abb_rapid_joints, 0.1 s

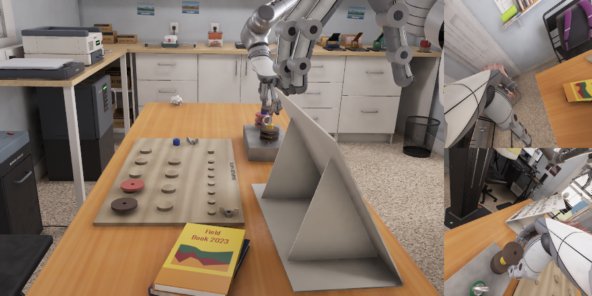R joints 82 108 -103 118 139 -56 -90, 388 -465 157, 0 0 -100, 0 100 0, 49, tips 13 17 134, 26 83 136, 7 81 136, -12 47 60. L joints 62 65 -31 120 65 -98 57, 638 284 388, 0 0 -100, -100 0 0, 104, tips 9 10 133, 25 -112 135, 6 -113 135, -11 -113 131. Torso joints 654. Base. Camera 864 626 453, -27 -90 -34, -96 28 2
T_ROB_R: MoveAbsJ [81.6,108.5,-102.7,118.0,138.9,-56.4,-89.9], vmax, fine, tool0;
T_ROB_R: g_MoveTo 49.0;
T_ROB_R: Set_thumb [13.0,16.8,134.0];
T_ROB_R: Set_index [25.8,82.9,135.6];
T_ROB_R: Set_middle [6.8,81.2,135.6];
T_ROB_R: Set_ring [-11.6,47.1,60.2];
T_ROB_L: MoveAbsJ [61.8,64.7,-30.8,119.8,65.3,-97.9,57.2], vmax, fine, tool0;
T_ROB_L: g_MoveTo 103.7;
T_ROB_L: Set_thumb [8.8,10.0,133.1];
T_ROB_L: Set_index [24.9,-112.4,134.8];
T_ROB_L: Set_middle [6.5,-112.6,135.3];
T_ROB_L: Set_ring [-11.3,-113.3,131.3];
Set_torso [653.6];
Set_base [0.0,0.0,0.0];

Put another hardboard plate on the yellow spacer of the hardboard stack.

T_ROB_R: MoveAbsJ [81.3,108.2,-102.9,117.9,138.9,-56.0,-90.1], vmax, fine, tool0;
T_ROB_R: g_MoveTo 34.0;
T_ROB_R: Set_thumb [13.0,31.8,132.0];
T_ROB_R: Set_index [24.7,74.1,134.5];
T_ROB_R: Set_middle [6.6,74.3,134.1];
T_ROB_R: Set_ring [-11.6,47.2,60.2];
Set_base [0.1,0.0,0.0];
